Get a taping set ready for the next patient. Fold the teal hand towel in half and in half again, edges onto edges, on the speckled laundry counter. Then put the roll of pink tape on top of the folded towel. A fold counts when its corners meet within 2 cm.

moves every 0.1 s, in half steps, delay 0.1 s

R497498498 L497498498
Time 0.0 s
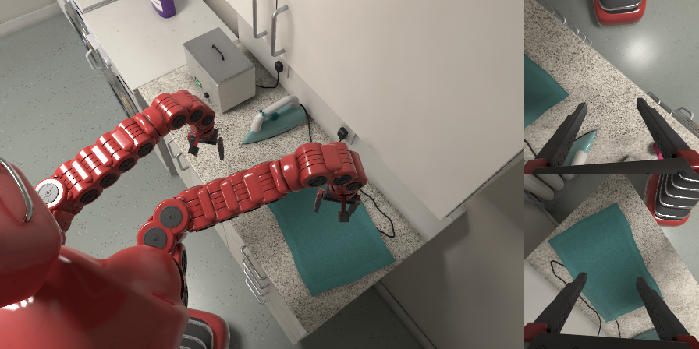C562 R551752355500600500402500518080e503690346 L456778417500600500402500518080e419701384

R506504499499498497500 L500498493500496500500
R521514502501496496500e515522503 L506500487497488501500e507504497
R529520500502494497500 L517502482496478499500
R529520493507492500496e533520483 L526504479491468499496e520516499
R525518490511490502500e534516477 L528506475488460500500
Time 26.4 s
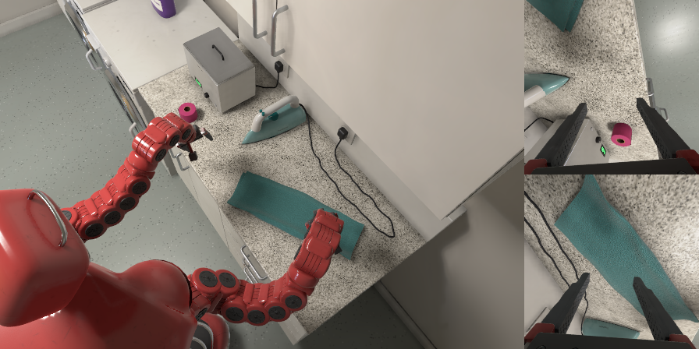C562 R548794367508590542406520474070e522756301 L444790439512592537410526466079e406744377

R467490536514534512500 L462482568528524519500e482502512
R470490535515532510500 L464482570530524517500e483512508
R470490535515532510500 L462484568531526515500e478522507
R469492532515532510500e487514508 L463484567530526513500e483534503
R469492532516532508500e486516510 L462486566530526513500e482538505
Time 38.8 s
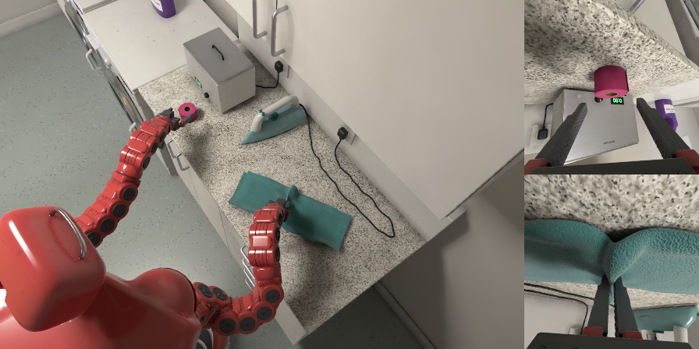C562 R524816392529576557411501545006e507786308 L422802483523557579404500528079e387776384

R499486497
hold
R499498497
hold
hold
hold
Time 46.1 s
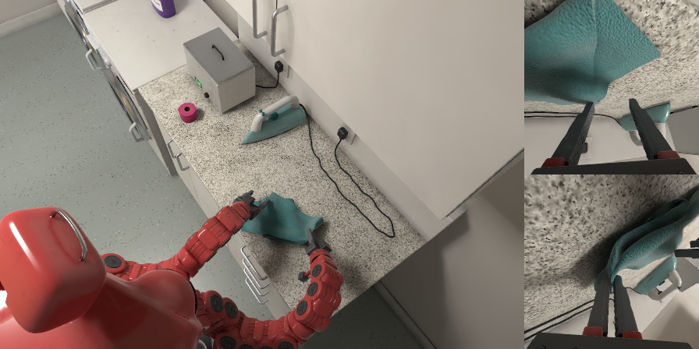C562 R543810362493562578428442539006e519793277 L499808395537567564414500550055e439783320

R490398537497504479500 L428464563503496499500e487500530
R481390547499506476500 L416466574504494498500
R471388555502504475500 L415468575
R462396559502504475500 L411472578503494499500
R457398562503504478500 L412476576503494499500
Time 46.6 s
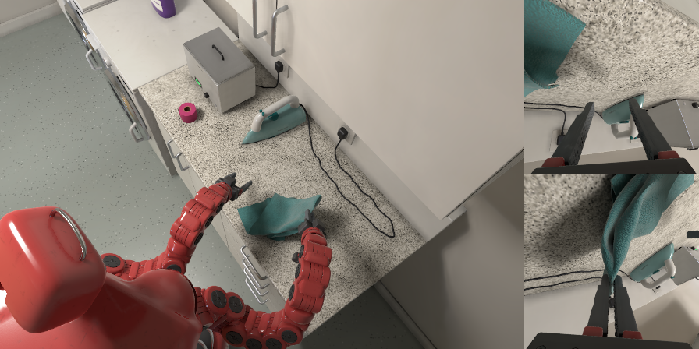C562 R539788372507563577421456543006e521777282 L482800410537565566412500548055e435782327

R450402565503504478500e494420553 L413476577503494499500
R446408568503502478500 L412478576503496499500
R441410569503502478500 L411478578503496499500
R437412571504502479500 L411478578504494498500
R432416570504502479500 L410478579504494498500
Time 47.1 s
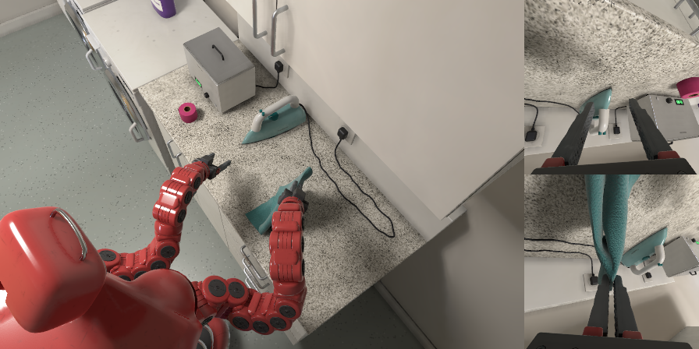C562 R528767388520560577415471545006e520759296 L462796428534564569411500545055e428781341

R429420571504500479500 L411478578504494498500
R427424572504500479500 L411478578
R423426569504500479500e451462611 L417480572503496499500
R418430570503500481500 L442486548
R416436567503500481500 L471492522
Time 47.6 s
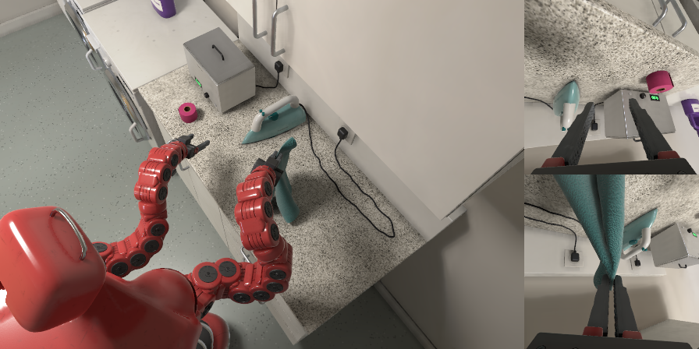C562 R512749405529554579412483544006e512747318 L443792446532562571409500541055e417780357

R419448557501500484500
R434460538502500487500
R482482495501504498500e483488501
R531504453505506511500
R564526425505508518500
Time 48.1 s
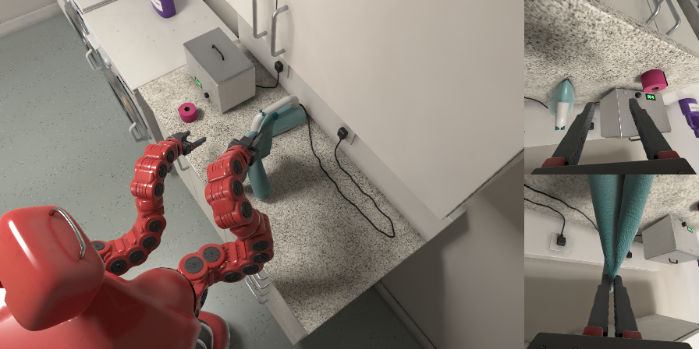C562 R499741413534550579411490545006e498741335 L441792448532562572409500541055e414779359

R572542416506506520500
R568552418505506522500
R563560419502506523500 L501498496
R556566422502504523500 L514500483501502498500
R552570424500502522500 L535502465500504500500
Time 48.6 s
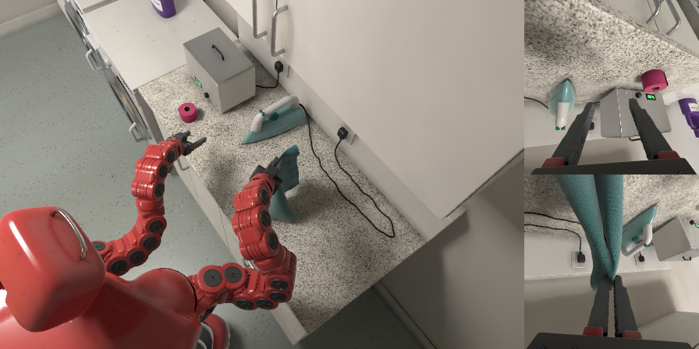C562 R515752395531553579417475549006e513745311 L441791447532562572409500541055e414779359

R549572425500502522500 L563504441500508500500
R547576425500502522500e515564404 L581506424500510500500e547500435
R543578428501502520500 L593510413500512500500
R540580428500500519500 L595512409499512502500
R538580432500500519500 L595514409497512501500
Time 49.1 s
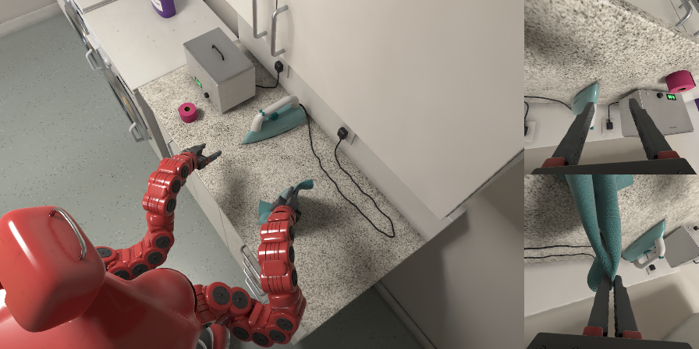C562 R527770379523557579423461551006e519759288 L458793432537562569412500548055e423780347

R537584433500500519500 L596516412497512501500
R534584434500500519500 L596516412497512501500
R532588433498500518500 L594516411499512502500
R531586434498500518500 L595516409500512500500
R530588436498498518500 L595518409500514500500
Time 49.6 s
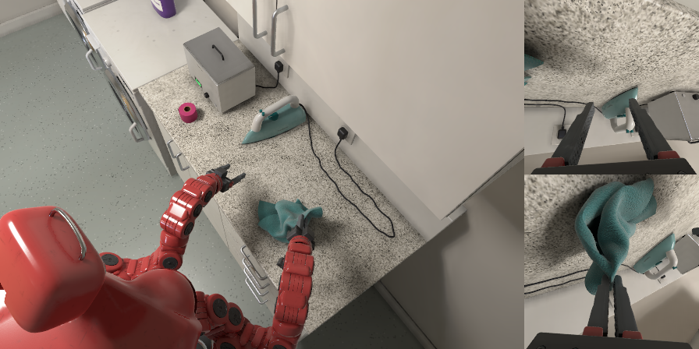C562 R535790364514560579429450550006e516778273 L480797412543563564417500556055e432781332

R528586439499498516500e482564462 L594520411498514499500
R526584443497498515500e483556467 L591522416498512499500
R520570451498500513500e487544477 L580530426497510501500
R515556462498500511500 L565532437499510502500
R509534475498500506500 L537522462
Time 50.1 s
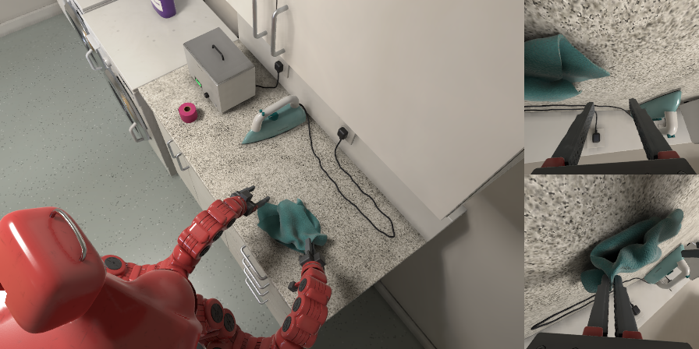C562 R542809351505561579436442550006e512793265 L502804393548564560422500563055e438783322

hold
hold
hold
L498498499
hold
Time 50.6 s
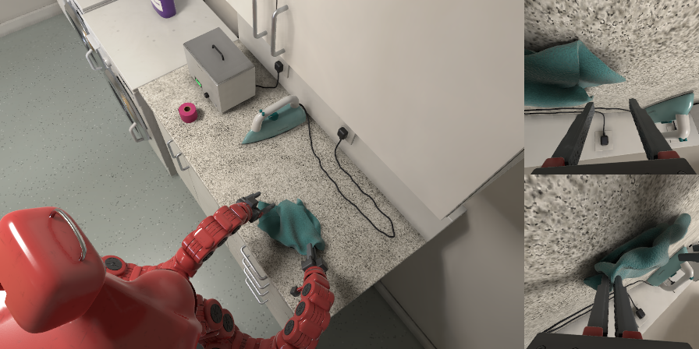C562 R543812349504562578436441550006e511795264 L505806390549564558424500565055e438784320

L498496499498498499478
L497494505489494498500
L495494511479490496500
L495494516469486492500
L496496517463484490500
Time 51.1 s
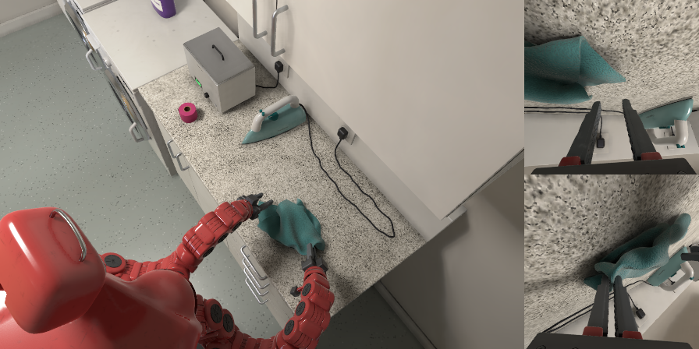C562 R543812349504562578436441550006e511795264 L505806391548568555421506561033e439782323

L498498513460484488500
L500498512460484488500
L501498510461486486500
L503500507460486484500
L506502506462488482500
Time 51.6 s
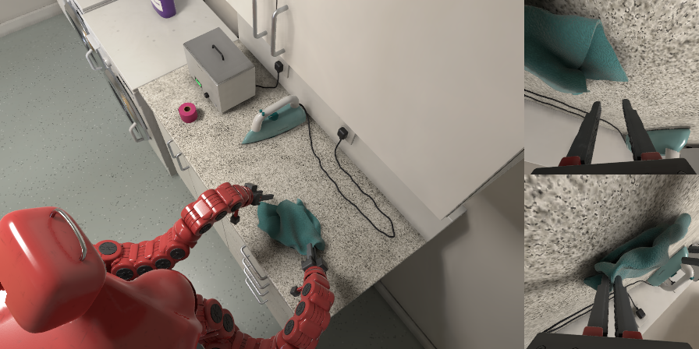C562 R543812349504562578436441550006e511795264 L506806395549578539416530544033e437775339

L507502504461490479500
L505504503462492478500
L506506502463492476500
L510508499464494474500
L511508498467494471500
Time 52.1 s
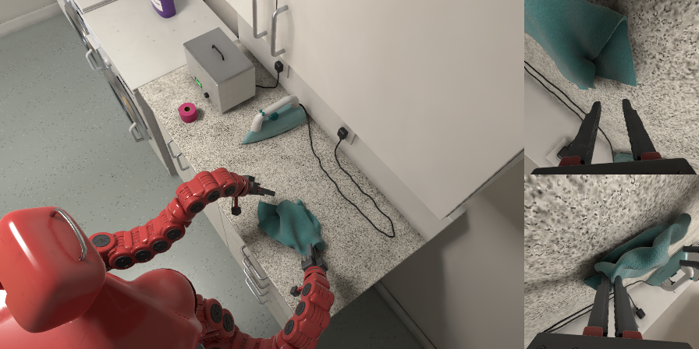C562 R543812349504562578436441550006e511795264 L507807396559578520420555525033e431774354

L512510500469496467500
L513512499470498466500
L518514498473498465500
L523514494475500465500
L534518489482500469500
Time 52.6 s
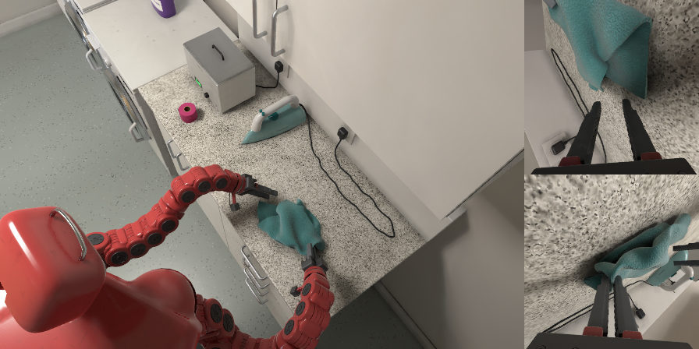C562 R543812349504562578436441550006e511795264 L512811396577564504436577506033e423781362

L539520485488500478500
L529512488494500487500
L514506493
hold
L498496499501500498500
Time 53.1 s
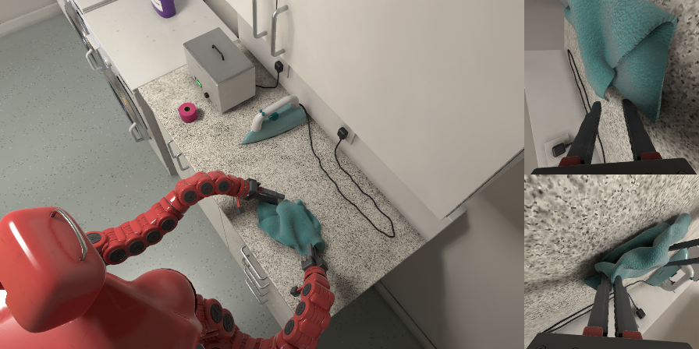C562 R543812349504562578436441550006e511795264 L518815394585553499447585500033e421786364

hold
L501496498
L516496494
L531496489
L538498486
L536498485
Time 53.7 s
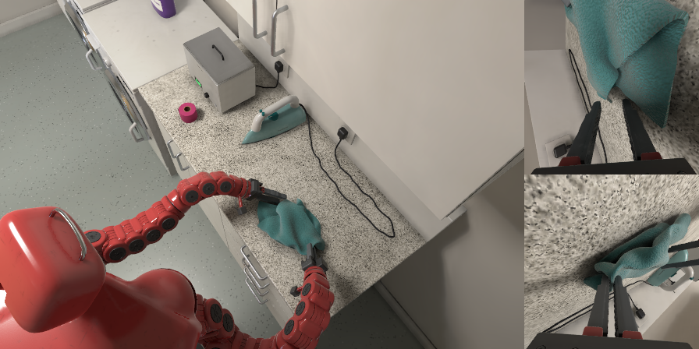C562 R543812349504562578436441550006e511795264 L521814393585553500447585500033e422784365

L529496488
L521494490
hold
hold
L498496499
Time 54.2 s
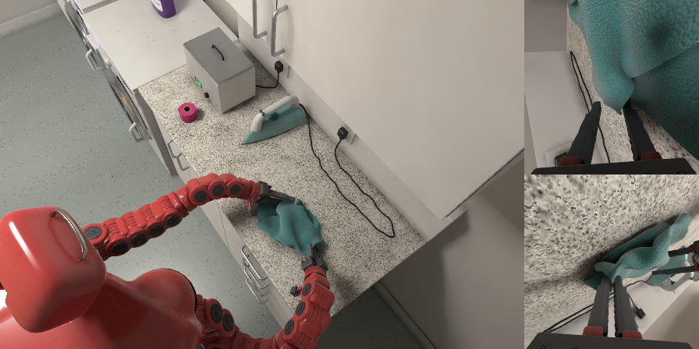C562 R543812349504562578436441550006e511795264 L528814391585553499447585500033e426779367

L498496499500500500466
hold
hold
hold
hold
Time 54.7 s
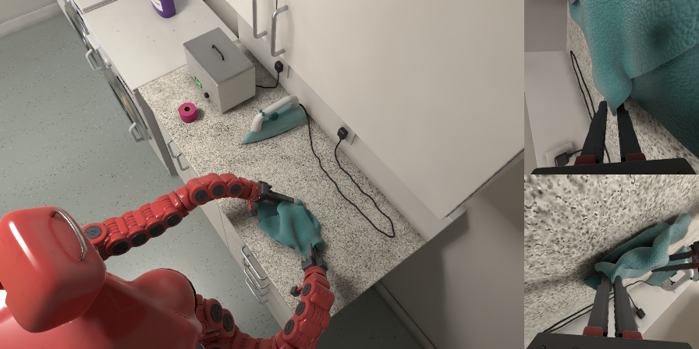C562 R543812349504562578436441550006e511795264 L528814391585553499447585500006e426779367

hold
L497492498
L494480498
L490464501
L486446500
L486450500
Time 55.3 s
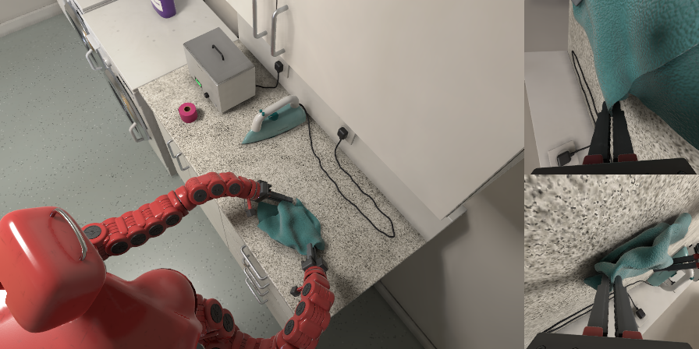C562 R543812349504562578436441550006e511795264 L527811391585553500447585500003e425778367

L492468497
L496488499
hold
R498498499
hold
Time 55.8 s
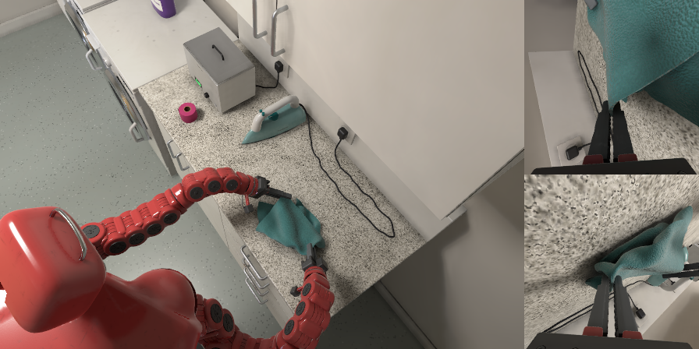C562 R543812349504562578436441550006e511795264 L526805391585553499447585500003e425775367

hold
R497494498500500500538
R498492496
R498490496
R497488493 L497494498503500499500
R497478483 L497478498508502498500
R497468472 L497460498516506498500
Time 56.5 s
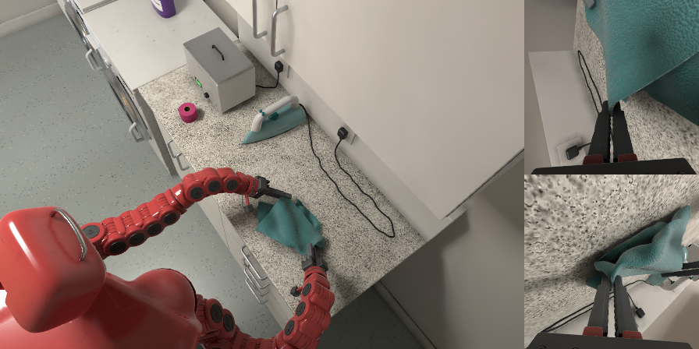C562 R543811348504562578436441550006e512794264 L526805392585553500447585500003e425776367

R495450463 L497434498525510498500
R495440463499498497500 L496416495534514496500
R500450474499494487500 L493406496538516496500
R506470487496486473500 L491402496538518496500
R514490497494482465500 L489400498539518495500
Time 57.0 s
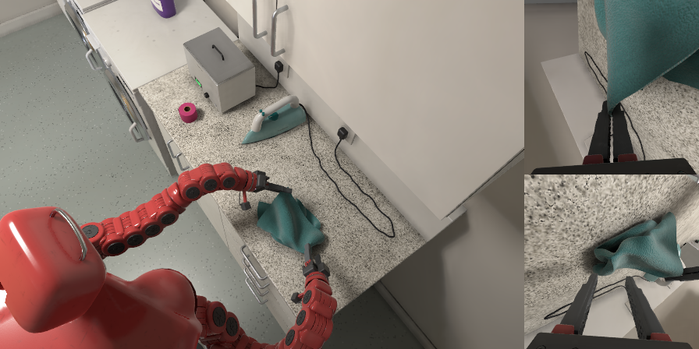C562 R543801342505562578434443550044e513788259 L525791391586551504449583522003e425770365

R523498501494482462500 L485404497541518496500
R535504501495482463500 L484404495541518496500e492454504
R545508501495482463500 L483400493539516495500e496458502
R554514502494482462500 L482402495538516496500e502462501
R558516502493482464500 L479404496538516496500
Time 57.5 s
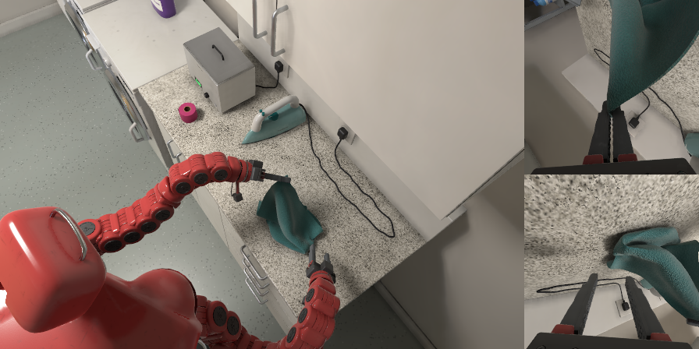C562 R549801342512563577415467540044e515788261 L522769391588547507457573553003e423760365

R542512501495488475500 L477402495541518496500
L476404494541518496500
L471406493541518496500
L469402492539516495500
L468402494539516495500
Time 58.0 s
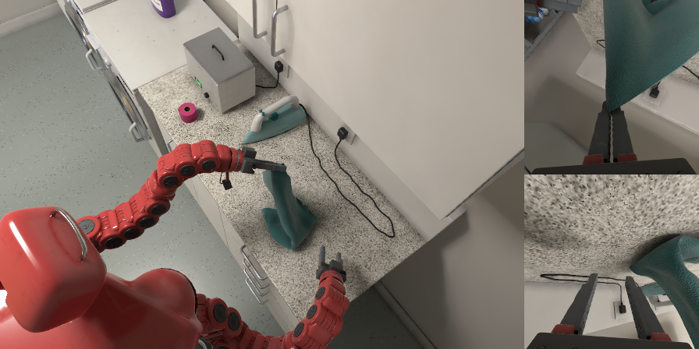C562 R557804342515563576407483533044e517789264 L517747390590542509467553578003e422751366

L467404492538518496500
R498498499 L464408493540518497500
L462406492541518496500
L459406493541516496500
L459406493539516495500
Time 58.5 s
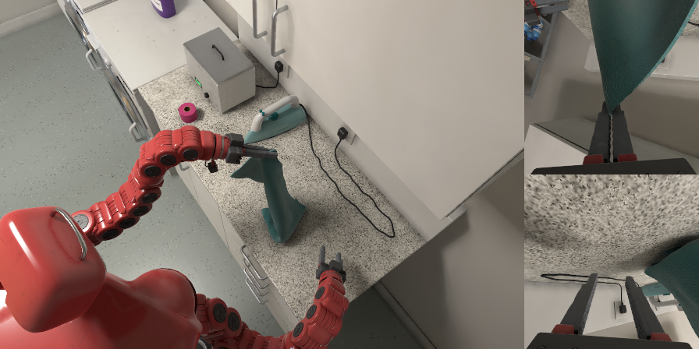C562 R557804342516563576407483534044e517789264 L510726389593536509480526595003e417738370

L459412493537516495500
L465428491531514496500
L476452494
L489478495508504498500
hold
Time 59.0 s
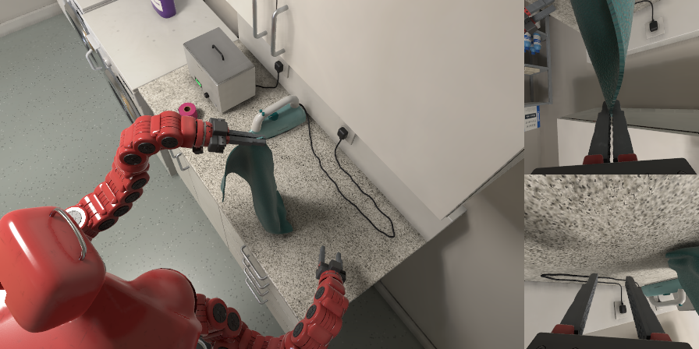C562 R557804342516563576407483534044e517789264 L502708388595531508491501600003e410727374

L498498499
hold
hold
hold
hold
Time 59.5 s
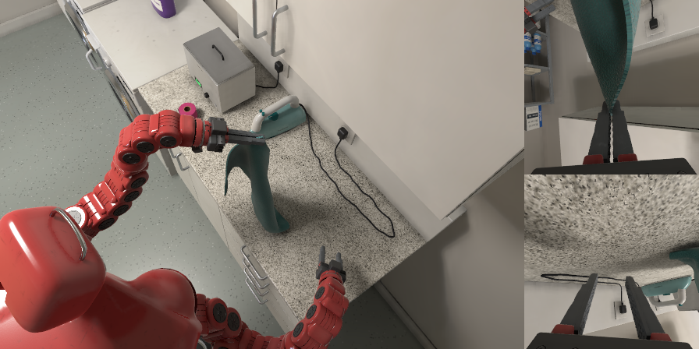C562 R557804342516563576407483534044e517789264 L502708388595531508492500600003e410727374

hold
hold
hold
hold
hold
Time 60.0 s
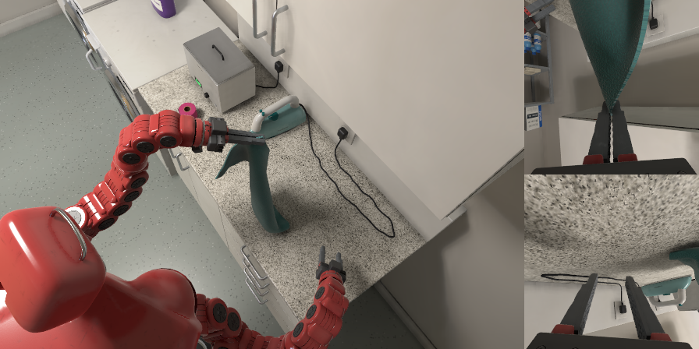C562 R558804342516563576407483534044e517789264 L502708388595531508492500600003e410727374

R497494498 L497496498
R497486498e500486500 L497486498e499486502
R497470498e500470500 L497470498e499470502
R498452499e500454500 L497452498e499452502
R498438499e503444502 L495438497e499438504
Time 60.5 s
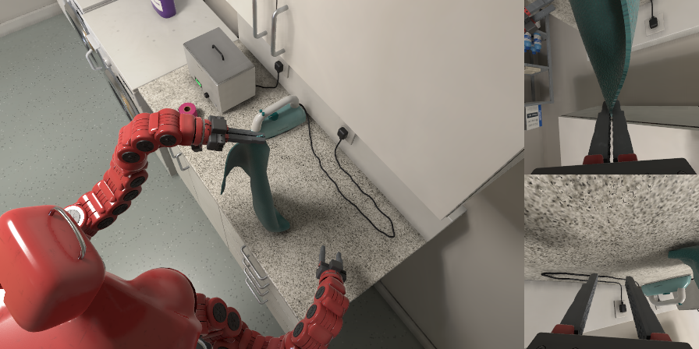C562 R557802342516563576408483534044e517787263 L502706388595531508492500600003e410725374

R498430499e506438502 L497430498e499430504
R498436499e503442502 L497436498e501436503
R497440498e502444501 L497440498e499442502
R497444498e502448501 L497444498e502446501
R497450498e499452502 L497450498e502452501
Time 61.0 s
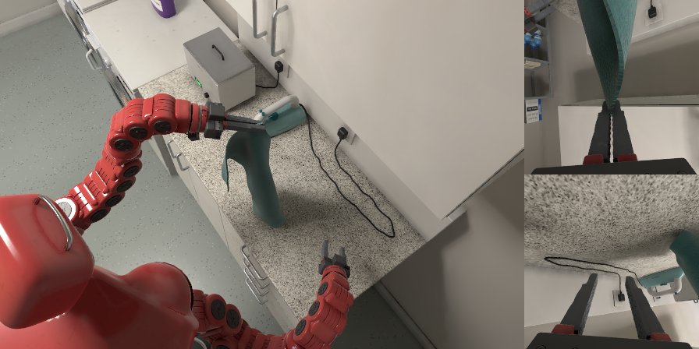C562 R558788342516563576407483534044e517773263 L502692388595531508492500600003e409711374

R498466499e496464502 L497464498e503468499
R498482499 Le504486501
hold
hold
hold
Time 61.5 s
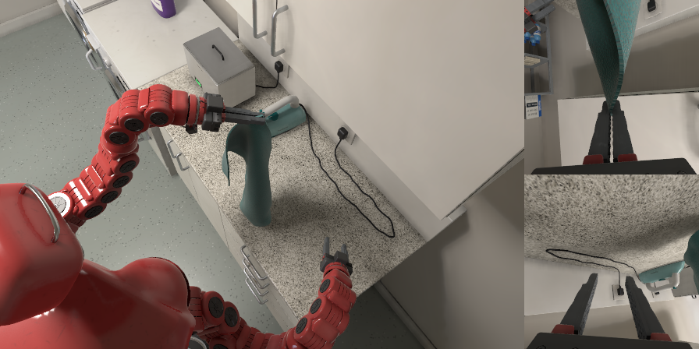C562 R557781342516563576408483534044e517766263 L502685388595531508492500600003e410705374

hold
hold
hold
hold
hold
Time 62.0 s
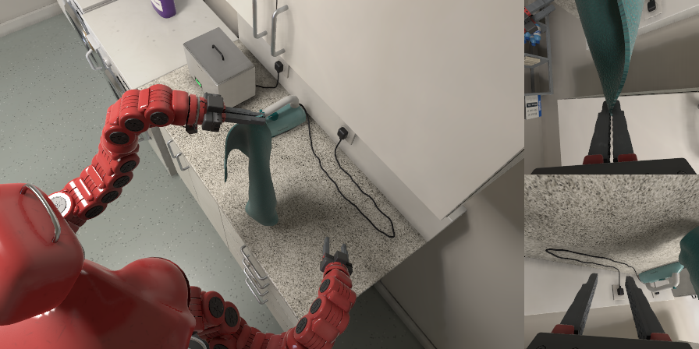C562 R557781342516563576407483534044e517766263 L502685388595531508492500600003e410704374

hold
hold
hold
hold
hold
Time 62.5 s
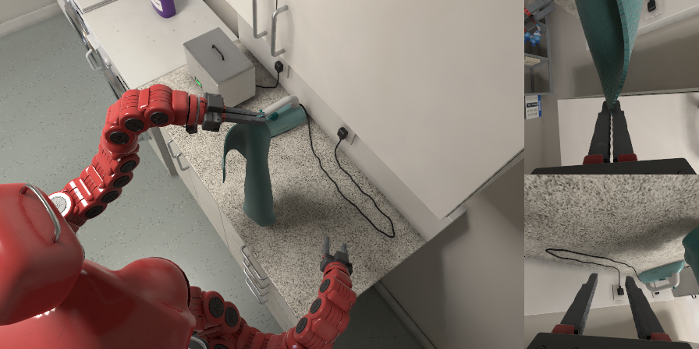C562 R557781342516563576407483534044e517766263 L502685388595531508492500600003e410704374

hold
hold
hold
hold
hold
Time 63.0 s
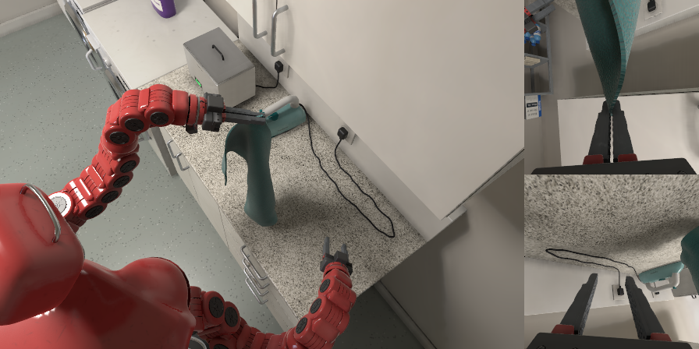C562 R557781342516563576407483534044e517766263 L502685388595531508492500600003e410704374

hold
hold
hold
hold
hold
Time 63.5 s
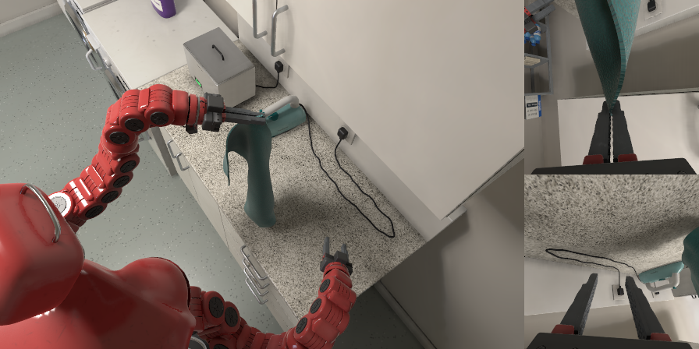C562 R557781342516563576407483534044e517766263 L502685388595531508492500600003e410704374

hold
hold
hold
hold
hold
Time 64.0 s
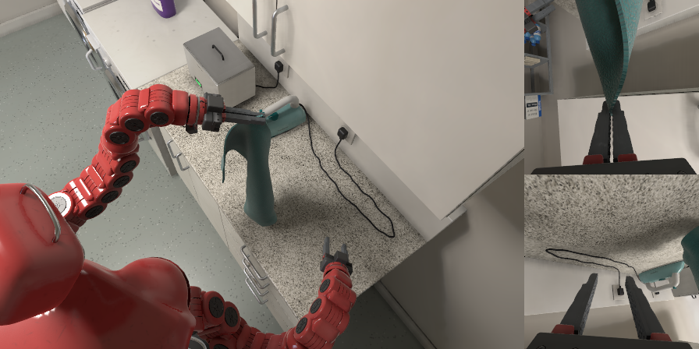C562 R557781342516563576407483534044e517766263 L502685388595531508492500600003e410704374

hold
hold
hold
hold
hold
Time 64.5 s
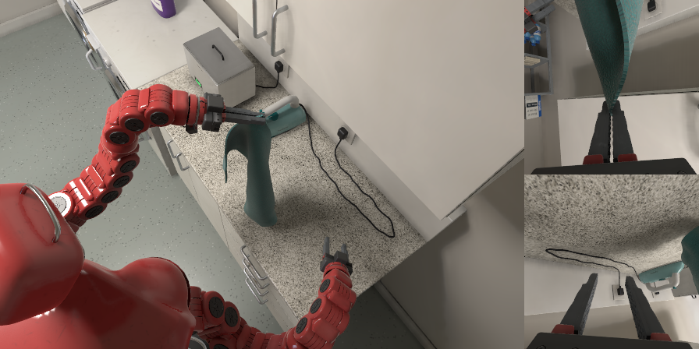C562 R557781342516563576407483534044e517766263 L502685388595531508492500600003e410704374

hold
hold
hold
hold
hold
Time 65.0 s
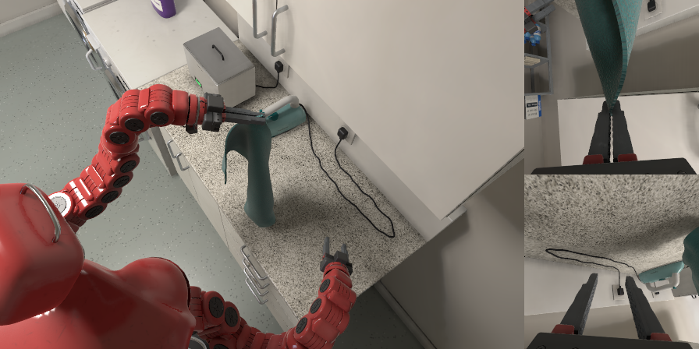C562 R557781342516563576407483534044e517766263 L502685388595531508492500600003e410704374

hold
hold
hold
hold
hold
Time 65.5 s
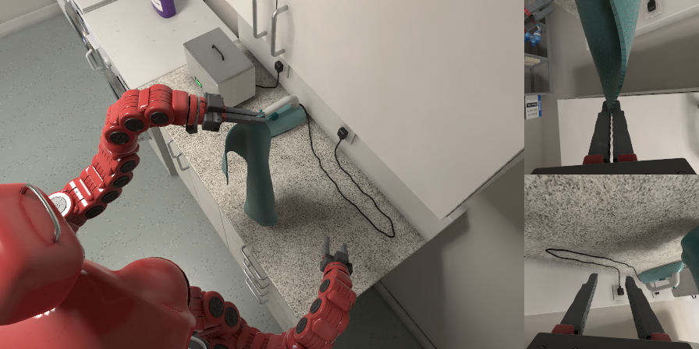C562 R557781342516563576407483534044e517766263 L502685388595531508492500600003e410704374

hold
hold
hold
hold
hold
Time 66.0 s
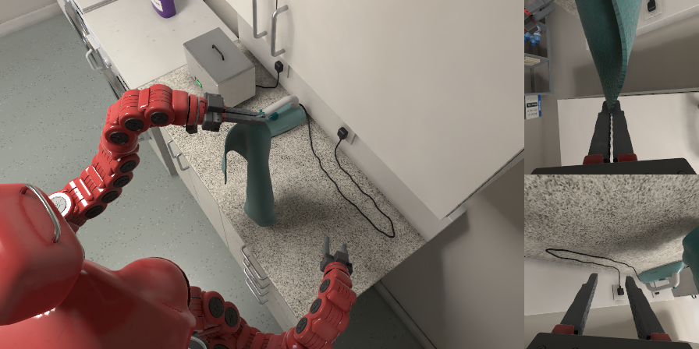C562 R557781342516563576407483534044e517766263 L502685388595531508492500600003e410704374

hold
hold
hold
hold
hold
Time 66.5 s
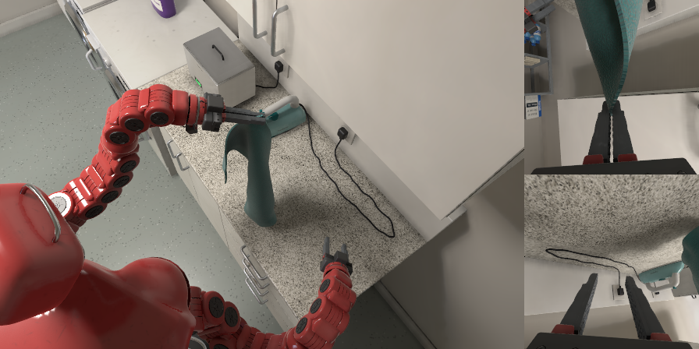C562 R557781342516563576407483534044e517766263 L502685388595531508492500600003e410704374

hold
hold
hold
hold
hold
hold
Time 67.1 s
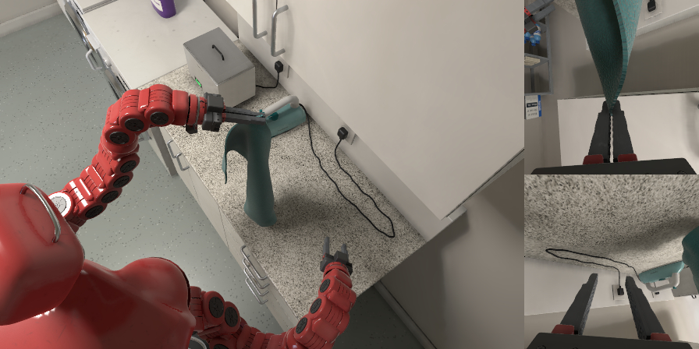C562 R557781342516563576407483534044e517766263 L502685388595531508492500600003e410704374

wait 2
R487480506504494501492 L491496499502504501500
R471462515507486500500 L486494500503508499500
R454436527513476502500 L479492503501512498500
R440418537516468501500e530476520 L475490505499516497500
R434406543519462500500e533468522 L472488506499520497500
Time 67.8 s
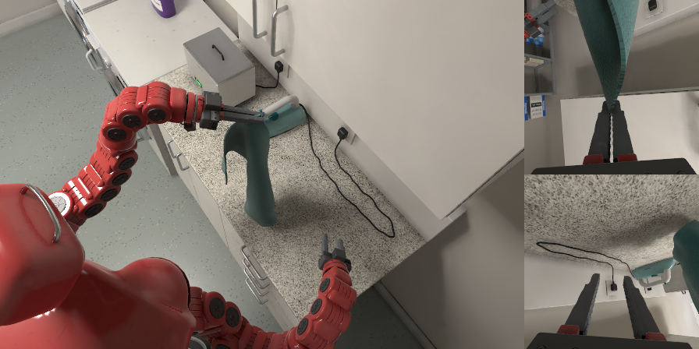C562 R553776345510560579405481526036e519765264 L501685388595530505495500600003e408704376

R433404544521462502500e535468530 L470486506499520497500
R431404543521462502500e539474540 L469486504499520497500
R431404543521462502500e542474549 L469486504502520497500
R431406543519462503500 L471490505501520498500
R431404543519462503500 L470492506499520497500
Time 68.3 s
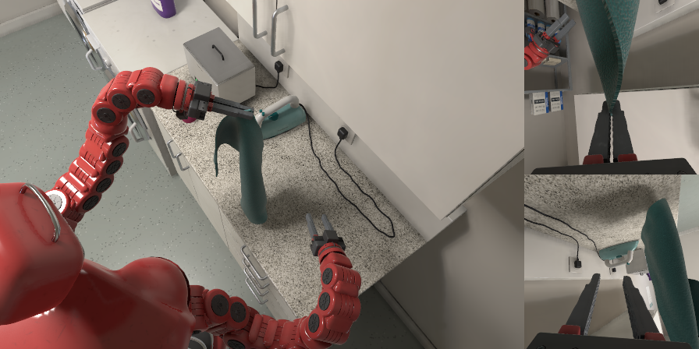C562 R538755355485548587402479495036e527758272 L495683390595529490510500599003e401701384

R431404543521462502500 L471492505499518497500
R429406542521462502500 L471494505499520497500
R431404543521462502500 L471494505499520497500e490488522
R431402543521462502500 L471494505499520497500e494488520
R431404543521462502500 L471496505499518497500e489486517
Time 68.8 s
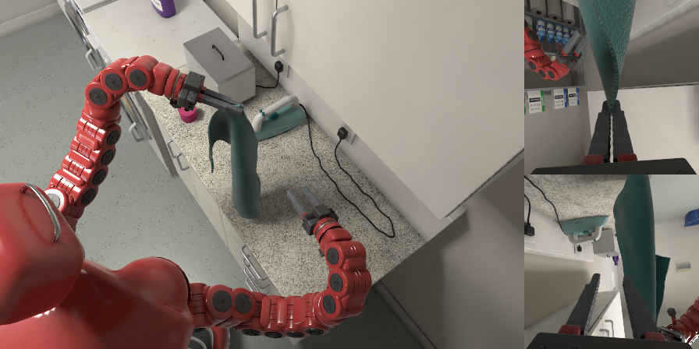C562 R523733366458534584409481462036e535750287 L489682392593527475525500597003e396699389

R431404543521464502500 L471494505499518497500e488478514
R429404542521464502500 L470494502499518497500e488472511
R432402542521464502500 L473496501498518499500
R431404543521464502500 L481498500
R431406543519464503500 L489498498501504498500
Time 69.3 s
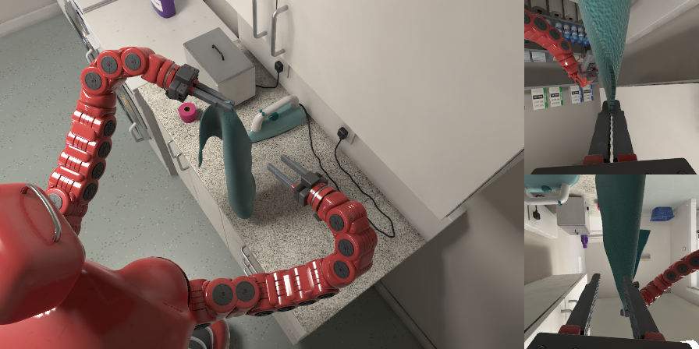C562 R508711376434521572425488434036e538738307 L483681394589524462539500592003e393695392

R432410542519464503500
R437414538518468502500
R446426531516474501500
R456440524513480502500
R472464513509488501500
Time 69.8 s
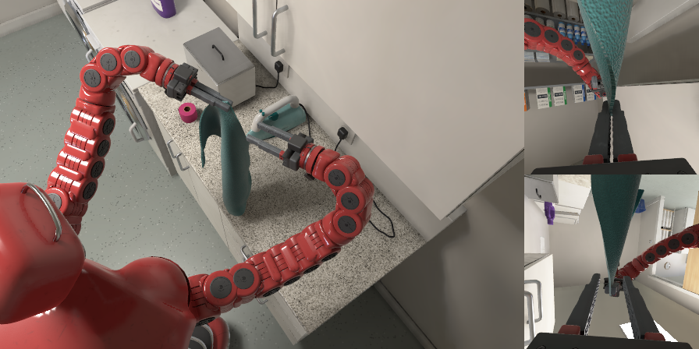C562 R494692386416511553447497415036e536723325 L482681394589524461540500592003e393695393

hold
hold
hold
hold
hold
